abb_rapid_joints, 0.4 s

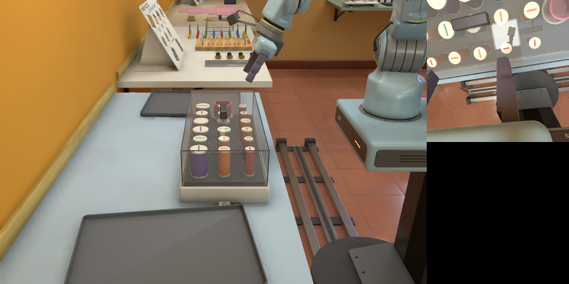R joints -77 30 -76 134 66 29 118, 471 98 234, 47 1 -88, 1 -100 0, 70. Torso joints 524. Base. Camera 546 1113 514, 1 -90 -43, -100 -1 0
MoveAbsJ [-77.3,29.6,-76.5,133.6,65.8,29.3,117.6], vmax, fine, tool0;
g_MoveTo 69.6;
Set_torso [523.5];
Set_base [0.0,0.0,0.0];

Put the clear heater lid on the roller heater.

Stop;
